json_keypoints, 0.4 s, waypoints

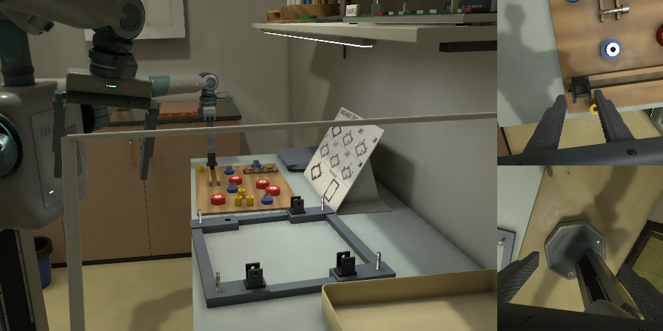R 334 -224 356, -21 0 -98, -85 -50 18, 128. L 249 878 110, 0 0 -100, 28 -96 0, 45. Base. Camera 710 -953 594, -16 94 -29, 99 16 -3
{"right": {"points": [358.6, -223.5, 473.3, 396.5, -186.4, 342.7, 271.4, -260.9, 369.0]}, "left": {"points": [249.0, 878.6, 230.5, 257.9, 847.2, 110.5, 239.5, 909.8, 110.5]}, "base": [0.0, 0.0, 0.000]}

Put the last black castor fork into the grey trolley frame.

{"left": {"points": [249.4, 876.7, 175.8, 258.2, 845.2, 55.8, 240.3, 908.0, 55.8]}}
